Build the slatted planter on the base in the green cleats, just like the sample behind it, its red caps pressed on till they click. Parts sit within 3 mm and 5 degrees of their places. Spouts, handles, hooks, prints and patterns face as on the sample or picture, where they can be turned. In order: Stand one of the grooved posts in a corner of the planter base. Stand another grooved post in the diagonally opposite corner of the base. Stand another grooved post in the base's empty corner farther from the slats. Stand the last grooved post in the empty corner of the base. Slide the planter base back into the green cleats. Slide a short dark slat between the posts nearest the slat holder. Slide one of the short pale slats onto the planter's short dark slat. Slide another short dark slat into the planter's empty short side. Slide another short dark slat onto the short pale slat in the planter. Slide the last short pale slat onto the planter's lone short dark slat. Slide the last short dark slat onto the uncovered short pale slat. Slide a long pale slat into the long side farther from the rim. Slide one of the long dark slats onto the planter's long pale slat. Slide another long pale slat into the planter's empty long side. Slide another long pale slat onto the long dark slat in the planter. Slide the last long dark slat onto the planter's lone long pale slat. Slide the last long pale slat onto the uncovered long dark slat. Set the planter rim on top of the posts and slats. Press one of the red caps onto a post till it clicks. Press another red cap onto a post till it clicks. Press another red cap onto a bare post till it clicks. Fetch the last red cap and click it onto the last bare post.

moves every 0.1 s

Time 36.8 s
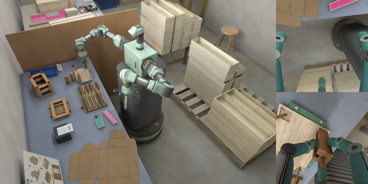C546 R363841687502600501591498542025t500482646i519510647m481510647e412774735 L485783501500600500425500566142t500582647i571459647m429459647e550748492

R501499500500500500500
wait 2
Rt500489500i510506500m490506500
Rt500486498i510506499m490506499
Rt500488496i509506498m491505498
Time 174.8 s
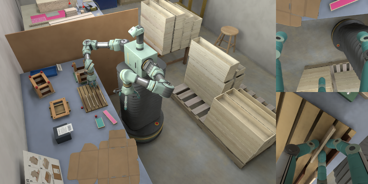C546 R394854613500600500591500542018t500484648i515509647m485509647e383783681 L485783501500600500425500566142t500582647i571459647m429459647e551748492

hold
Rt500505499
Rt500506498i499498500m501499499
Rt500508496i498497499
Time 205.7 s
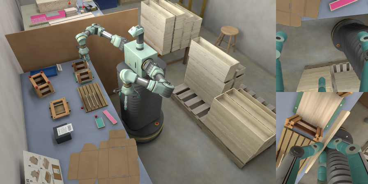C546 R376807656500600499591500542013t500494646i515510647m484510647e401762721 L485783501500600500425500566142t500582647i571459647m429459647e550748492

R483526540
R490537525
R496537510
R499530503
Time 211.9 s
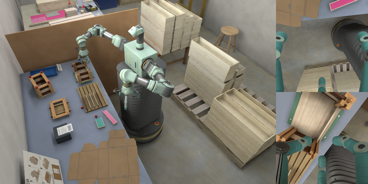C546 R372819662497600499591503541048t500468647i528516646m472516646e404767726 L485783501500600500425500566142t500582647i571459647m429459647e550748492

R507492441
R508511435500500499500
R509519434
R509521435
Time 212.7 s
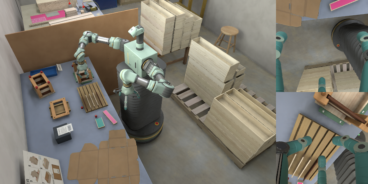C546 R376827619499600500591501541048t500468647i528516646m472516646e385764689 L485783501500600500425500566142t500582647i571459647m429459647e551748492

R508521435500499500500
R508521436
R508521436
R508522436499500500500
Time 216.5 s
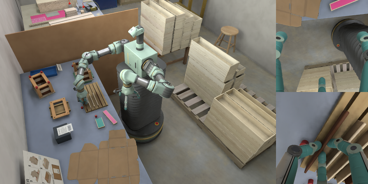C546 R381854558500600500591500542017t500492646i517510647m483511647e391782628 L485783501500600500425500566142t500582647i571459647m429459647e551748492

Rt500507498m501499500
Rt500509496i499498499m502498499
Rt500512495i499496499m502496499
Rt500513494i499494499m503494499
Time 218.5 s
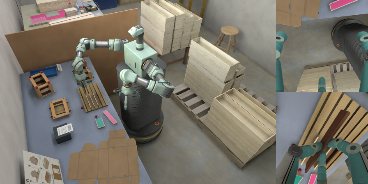C546 R378828590500600499591501541014t500493645i517509647m483509647e383765658 L485783501500600500425500566142t500582647i571459647m429459647e551748492

R494486567
R494486567
R493486567
R493486567
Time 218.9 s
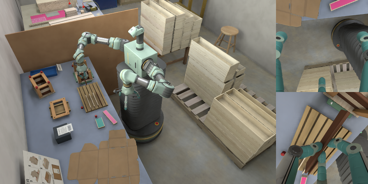C546 R376823613500600499591501542014t500493645i517509647m483509647e384762680 L485783501500600500425500566142t500582647i571459647m429459647e551748492

R493486567
R493486567
R493486566
R493486566501501500500
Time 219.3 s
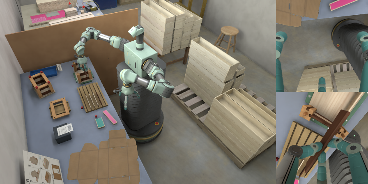C546 R375819633500600499591501542014t500493645i517509647m483509647e390762702 L485783501500600500425500566142t500582647i571459647m429459647e551748492

R494486566
R494486566
R494488565
R495499556
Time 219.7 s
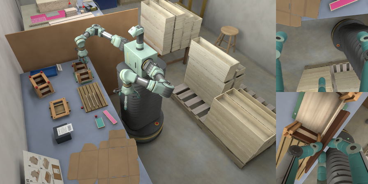C546 R372815658500600500591500541014t500493645i517509647m483509647e400764720 L485783501500600500425500566142t500582647i571459647m429459647e550748492

R496511543
R498520525
R499522511
R501518503
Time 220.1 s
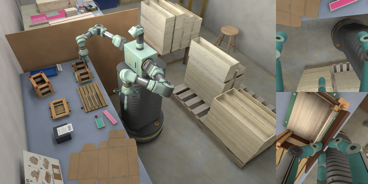C546 R372821667500600500591500541014t500493645i517509647m483509647e406768728 L485783501500600500425500566142t500582647i571459647m429459647e550748492

R501513500
hold
R501502500
hold
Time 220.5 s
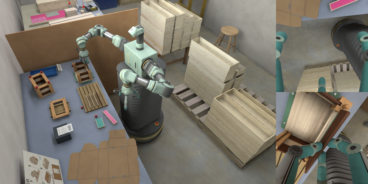C546 R372824667500600500591500541014t500493645i517509647m483509647e406769728 L485783501500600500425500566142t500582647i571459647m429459647e550748492

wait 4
R502498500
R502498499
hold
hold
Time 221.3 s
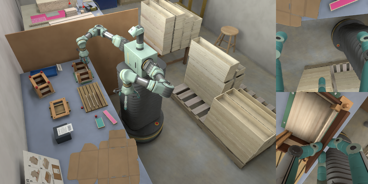C546 R372824666500600500591500541014t500493645i517509647m483509647e406769728 L485783501500600500425500566142t500582647i571459647m429459647e550748492

hold
R501499501501500496500
R501500501503500493500
R501501501505500494500
R500502501505500498500
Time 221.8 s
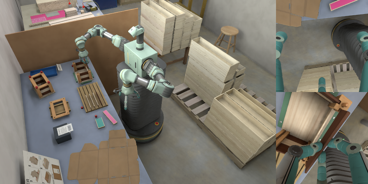C546 R372824667506600503591494541014t500493645i517509647m483509647e404768726 L485783501500600500425500566142t500582647i571459647m429459647e550748492

R501503500504500501500
R501503500503500501500
R502503499
R502503498
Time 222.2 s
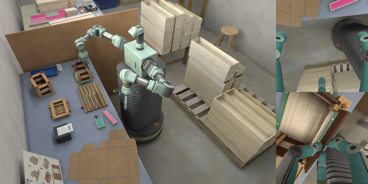C546 R372826667505600507591492540014t500493645i517509647m483509647e403768724 L485783501500600500425500566142t500582647i571459647m429459647e550748492

R502502498
R502502499499500500500
R501501500498500499500
R501502501497500499500
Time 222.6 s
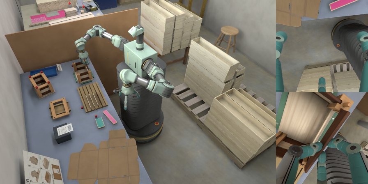C546 R372827666506600506591492540014t500493645i517509647m483509647e403768724 L485783501500600500425500566142t500582647i571459647m429459647e550748492

R500504502497500499500
R500506502497500499500
R500511502
R501516501
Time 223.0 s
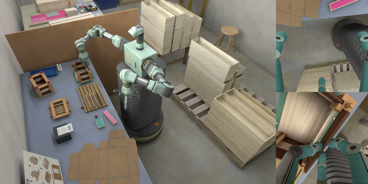C546 R372829666507600503591493541014t500493645i517509647m483509647e403770726 L485783501500600500425500566142t500582647i571459647m429459647e550748492

R501524501
R501528500
R501527500e498502497
R501522500e497503497
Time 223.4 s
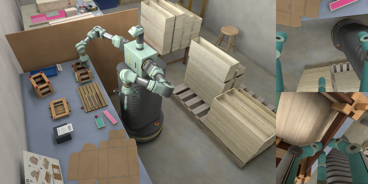C546 R372837667507600503591492541014t500493645i517509647m483509647e403772725 L485783501500600500425500566142t500582647i571459647m429459647e550748492

R501515501e498501497
R501510501
R501505501
R501501500
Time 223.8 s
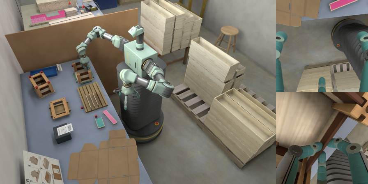C546 R372843667507600503591492541014t500493645i517509647m483509647e403772725 L485783501500600500425500566142t500582647i571459647m429459647e550748492

hold
hold
Rt500492500i509505500m490506500
Rt500489497i510506499m491505498
Rt500489497i509505498
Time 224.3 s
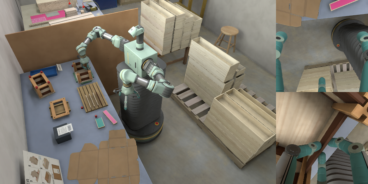C546 R372844667507600503591493541020t500490645i519510646m481511646e403772725 L485783501500600500425500566142t500582647i571459647m429459647e550748492

Rt500487498i510506499m490506499
Rt500484503i504503501m495503501
Ri502502502
Rt500493503i499500501m501500501
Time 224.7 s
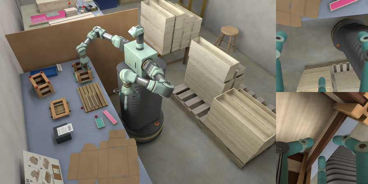C546 R372844667507600503591493541047t500472644i529516646m471516646e403772725 L485783501500600500425500566142t500582647i571459647m429459647e550748492

hold
Rt500499501
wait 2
R501489500
R501477500
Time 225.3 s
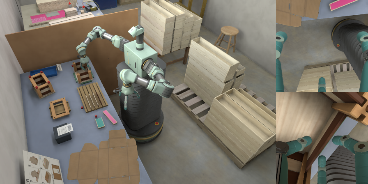C546 R372843667507600503591492541049t500468647i528516647m472516646e403772725 L485783501500600500425500566142t500582647i571459647m429459647e550748492

R501458500
R502446498
R503439489499500501500
R506443477
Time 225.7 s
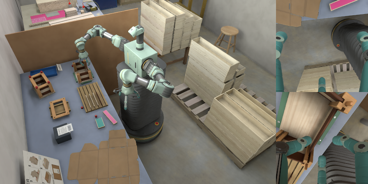C546 R372827666506600502591493541049t500468647i528516647m472516646e403769725 L485783501500600500425500566142t500582647i571459647m429459647e550748492

R509462460499499501500
R511484446500499501500
R513504437
R513515434500500501500e472494447
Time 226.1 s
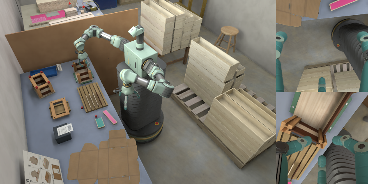C546 R375819646505600502591495542049t500468647i528516647m472516646e396763714 L485783501500600500425500566142t500582647i571459647m429459647e550748492

R513520435499500501500
R513521436
R514520437499500501500
R514520437499500501500
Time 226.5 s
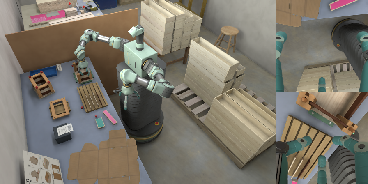C546 R379827624504600502591495541049t500468647i528516647m472516646e387763695 L485783501500600500425500566142t500582647i571459647m429459647e550748492

R513520436499500502500
R513521436
R513521436
R513521437498500501500
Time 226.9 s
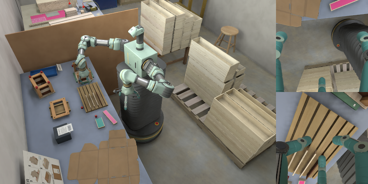C546 R382834601503600502591497542049t500468647i528516647m472516646e383767673 L485783501500600500425500566142t500582647i571459647m429459647e551748492

R513520437
R513520438499500502500
R512520437499500502500
R512520439
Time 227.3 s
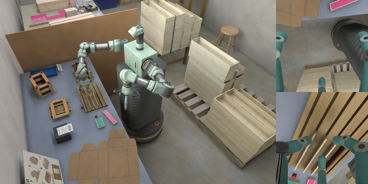C546 R386841582501600501591498542049t500468647i528516647m472516646e383772651 L485783501500600500425500566142t500582647i571459647m429459647e551748492

R511518445
R510515454499500501500
R507510468
R505506479
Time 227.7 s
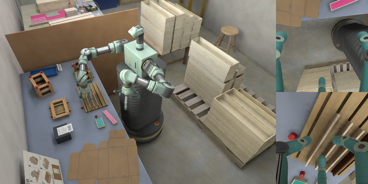C546 R389847564500600501591499542049t500468647i528516647m472516646e388777634 L485783501500600500425500566142t500582647i571459647m429459647e551748492

R502502490
hold
hold
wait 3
R500499502
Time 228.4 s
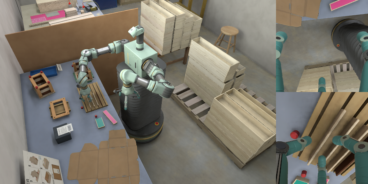C546 R389848562500600500591500542049t500468647i528516647m472516646e389777631 L485783501500600500425500566142t500582647i571459647m429459647e551748492

R500499503
hold
hold
hold
R500504502
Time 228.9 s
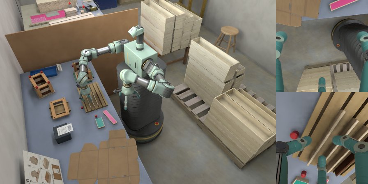C546 R389848562500600500591500542049t500468647i528516647m472516646e389777632 L485783501500600500425500566142t500582647i571459647m429459647e551748492

R500510502
R500514502
R500514501
R500509501
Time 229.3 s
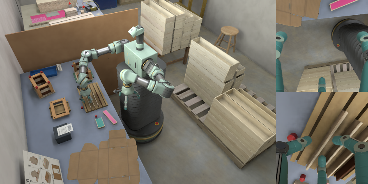C546 R389851562500600500591500541049t500468647i528516647m472516646e389780632 L485783501500600500425500566142t500582647i571459647m429459647e551748492

hold
hold
hold
Rt500510500i491495500m509495500
